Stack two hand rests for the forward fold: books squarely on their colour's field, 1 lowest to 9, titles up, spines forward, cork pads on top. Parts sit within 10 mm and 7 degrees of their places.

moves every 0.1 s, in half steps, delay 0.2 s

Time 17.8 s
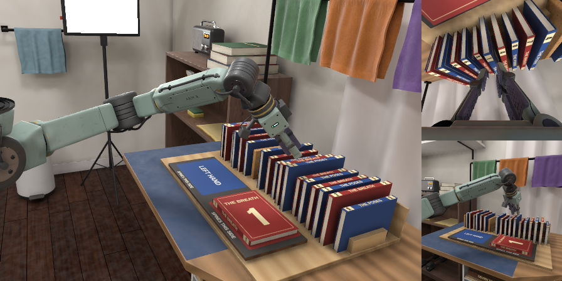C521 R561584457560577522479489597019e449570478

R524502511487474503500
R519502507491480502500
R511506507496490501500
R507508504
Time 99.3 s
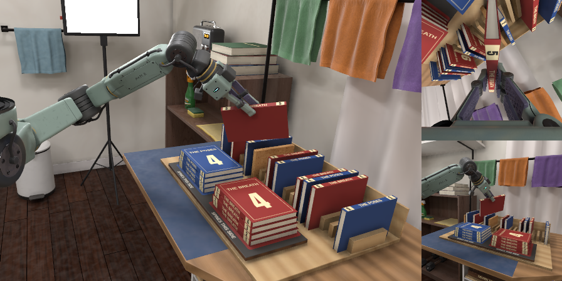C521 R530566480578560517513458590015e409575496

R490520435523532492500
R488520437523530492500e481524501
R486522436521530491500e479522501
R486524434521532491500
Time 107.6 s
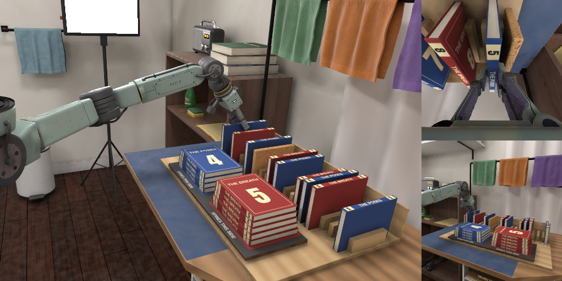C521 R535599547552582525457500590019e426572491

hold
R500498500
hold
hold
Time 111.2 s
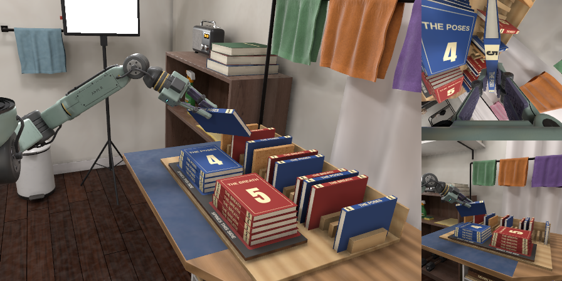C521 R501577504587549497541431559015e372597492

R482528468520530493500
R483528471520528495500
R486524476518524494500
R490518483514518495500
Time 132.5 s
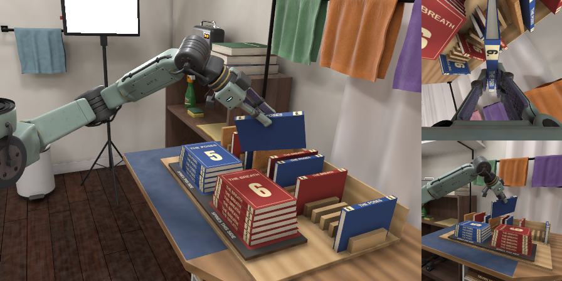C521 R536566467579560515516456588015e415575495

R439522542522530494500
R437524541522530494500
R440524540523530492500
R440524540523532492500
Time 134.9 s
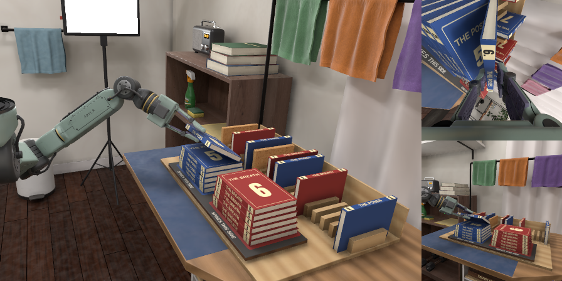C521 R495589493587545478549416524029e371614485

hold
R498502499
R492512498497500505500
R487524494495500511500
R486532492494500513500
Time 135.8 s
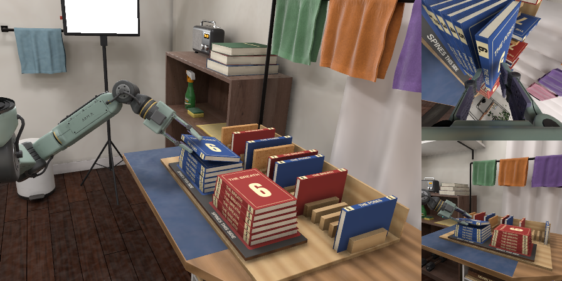C521 R491597491583551476556422527033e368616483

R492506483
R514500495
R530494506
R517488507
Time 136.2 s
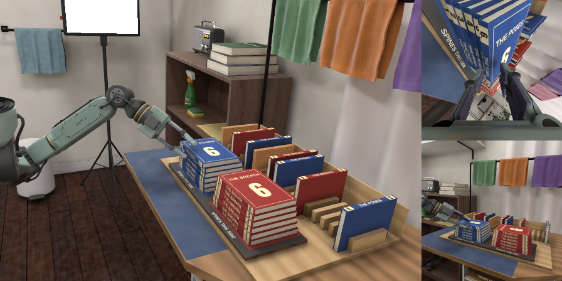C521 R489599488582551476556422527033e367618482

R498482499
R495474495493494502500
R508470494486486507500
R524468494481478509500e512458524
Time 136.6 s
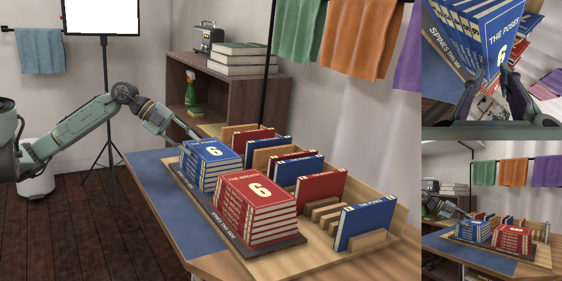C521 R491595488582552476557423530033e369615484

R535466495479474511486e520450528
R544466497479470511500e530446529
R550470499479468509500e537448526
R555474496479468509500
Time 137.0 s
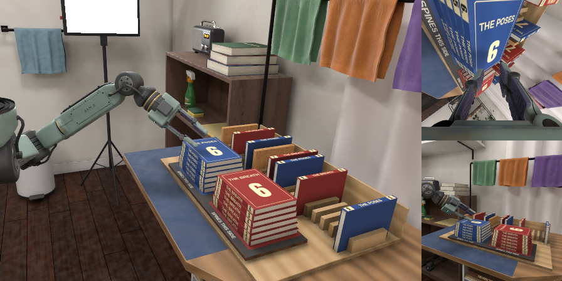C521 R498588488582555483555434551026e373604490

R557476496479468509500
R557478496481466509500
R557484496483466508500
R557488494483466508500
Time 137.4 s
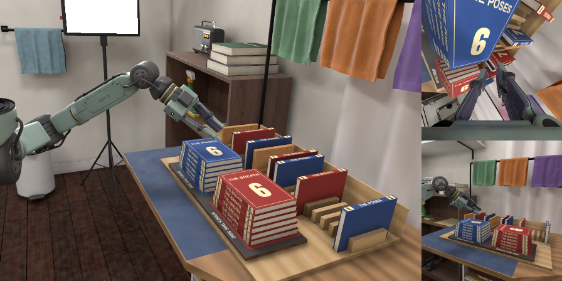C521 R510583487580560494544447572019e384593495

R557492494481468508500e560450508
R558494493481466508500
R555498494481466508500
R555502494481466508500
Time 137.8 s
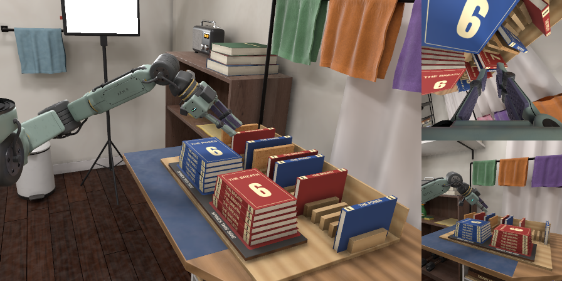C521 R523581486576565505527461588019e397583497

R558504493481466508500
R558506493483466508500
R558510493481466508500
R558514493482466506500e572476480
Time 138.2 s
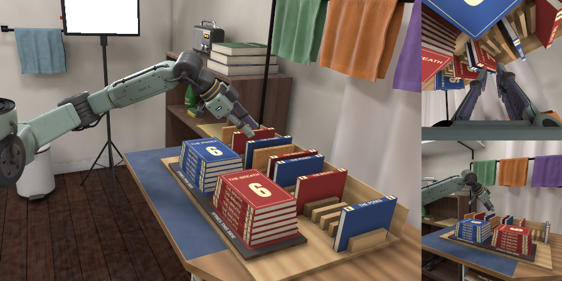C521 R535582484569571514506475597019e413576495

R556516492482466506500e566476478
R554516491484466506500
R552516493484466506500
R548518492482466506500
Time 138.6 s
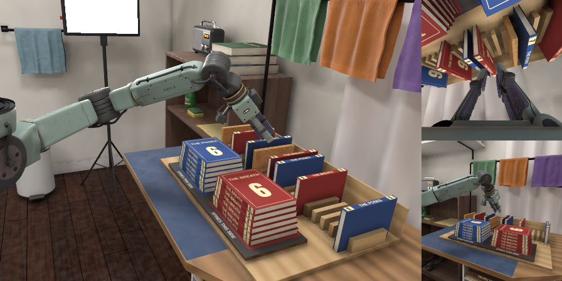C521 R548585483561576521482488598019e428571490

R541514494484468504500
R530512496487474503500
R520510495491482502500
R513508499496490501500
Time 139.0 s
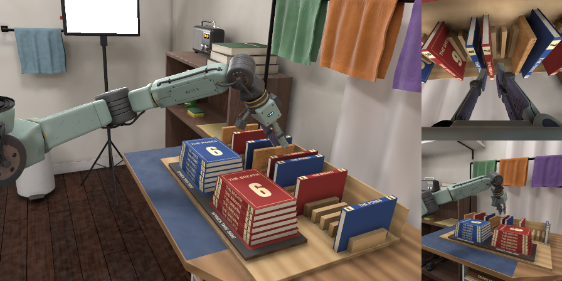C521 R557588481553581524460499592019e441570484

R510508503
R503506503
hold
hold
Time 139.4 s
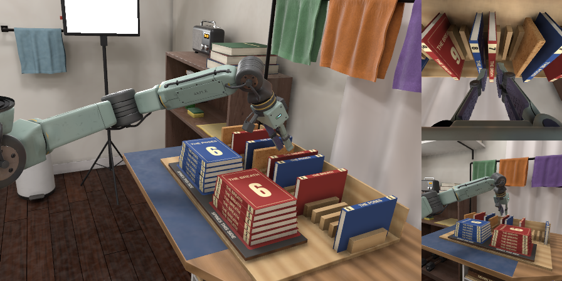C521 R559590481551582525456500590019e444570482

hold
R505510503
R513520507
R524536511
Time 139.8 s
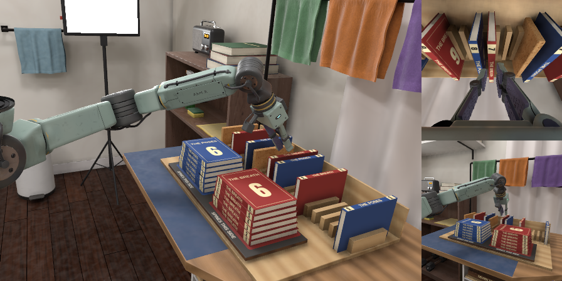C521 R559591482551582525456500590019e444571482

R529546514e513514491
R524538512
R514522508
R506508502
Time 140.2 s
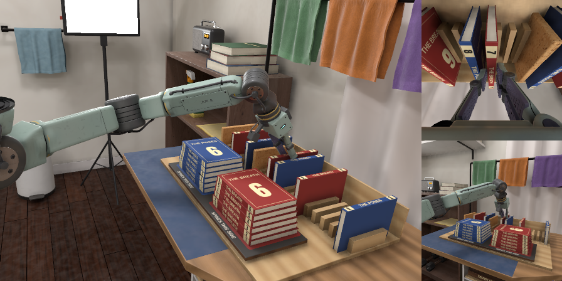C521 R564599485551582525456500590019e446573480

hold
hold
R500500500500500500488
hold
hold
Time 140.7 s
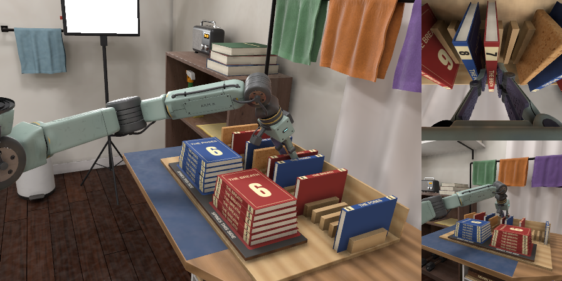C521 R565600485551582525456500590018e447574480

hold
hold
hold
hold
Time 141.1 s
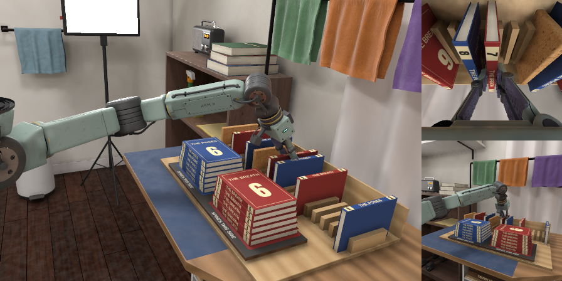C521 R565600485551582525456500590015e447574480

R498488499
R498474499
R496454499
R491436496
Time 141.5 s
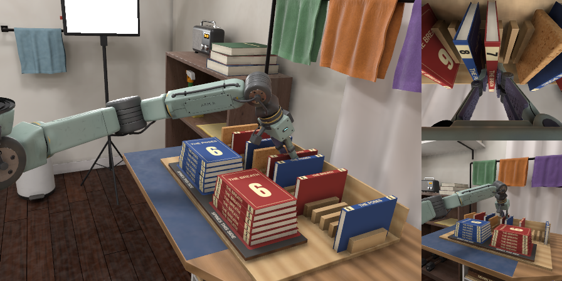C521 R565598485551582525456500590015e447573480

R482418489
R473412485e489454501
R461410482e482450506
R456414480502500499500e477456508
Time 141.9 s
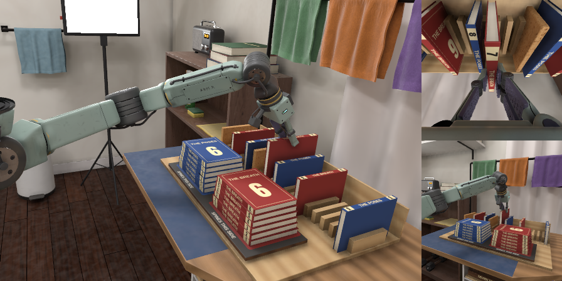C521 R561582483551582525457500590015e446565480

R458426479505506497500e472466511
R463440476509512496500
R467456475514518495500
R474470474516524496500
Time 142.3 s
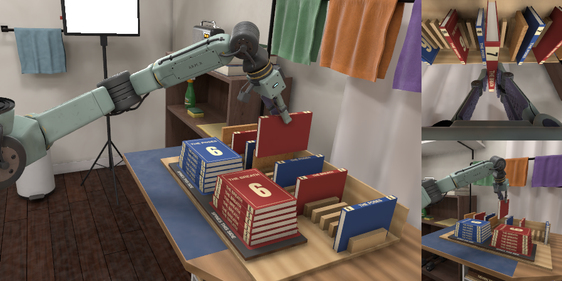C521 R552566478554580526461497592015e441557482

R478480474518528494500
R480488474520528493500
R480496472520530493500
R480502472520530493500e466514520
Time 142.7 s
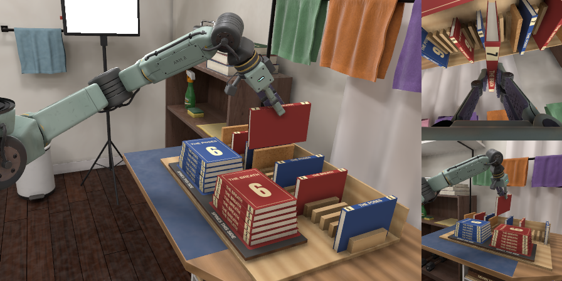C521 R547561472563574525479485597015e434558486

R482506473521532491500e464516519
R483508471522530494500e466520518
R482512468522530494500e469522517
R482514468521532491500e467524516
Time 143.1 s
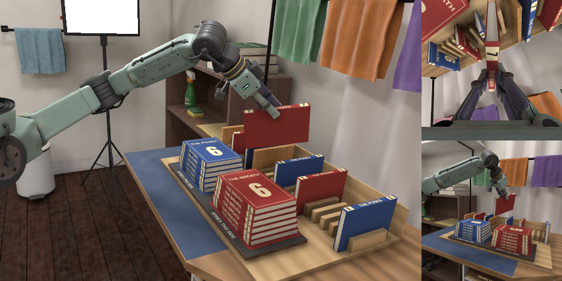C521 R543562466572566521499470595015e427562490

R481516470520530493500
R480518468522530494500
R478516465522530494500
R476520467520530493500
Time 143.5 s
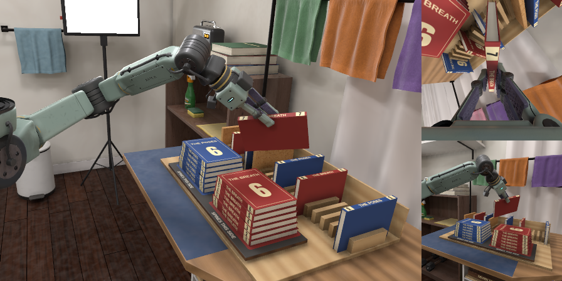C521 R539565459579559515518454587015e420567493

R476520467521530491500
R474522464523532492500
R474522464522532494500e464526509
R474522464520532493500e463520509
